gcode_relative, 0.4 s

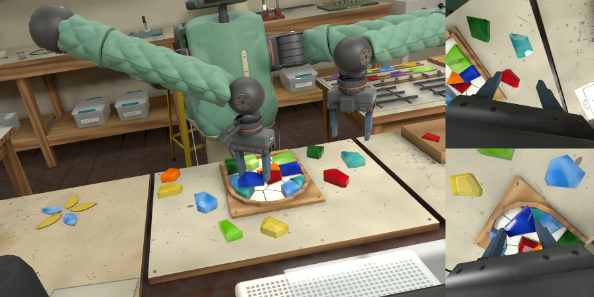R 695 -41 876, 0 0 -100, -64 -77 0, 60. L 650 231 919, 0 -1 -100, 62 78 0, 73. Camera 1546 -165 1371, -90 6 -43, 13 98 -13

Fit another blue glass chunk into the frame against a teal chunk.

T1 G91 G1 X-0.5 Y-1.2 Z-0.3 A-0.1 B0.2 C36.6 S50.3
T2 G91 G1 X0.9 Y0.7 Z-5.1 A0.2 B0.1 C-0.4 S73.4
